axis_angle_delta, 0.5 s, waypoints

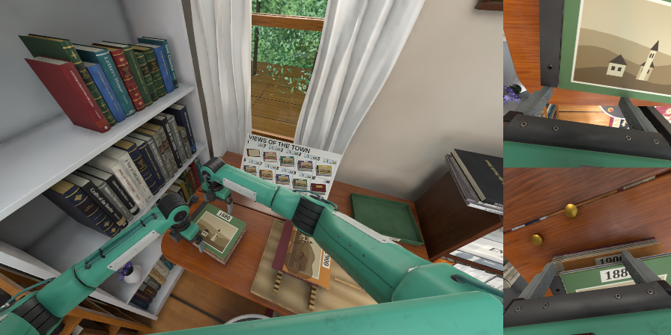R 609 103 73, -9 2 -100, -58 -82 4, 110. L 462 209 74, -5 -1 -100, -58 -82 4, 110. Base. Head -6 45. Camera 139 22 774, 70 -9 -71, -10 -99 2

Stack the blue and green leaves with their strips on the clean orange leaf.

right position: -1.0 0.9 -0.7; rotation: 0.52 0.72 0.45 2.4; gripper: 11.0
left position: 0.8 -0.6 -0.2; rotation: -0.60 -0.77 0.24 2.3
base: 0.0 0.0 0.0
head: -0.1 0.2
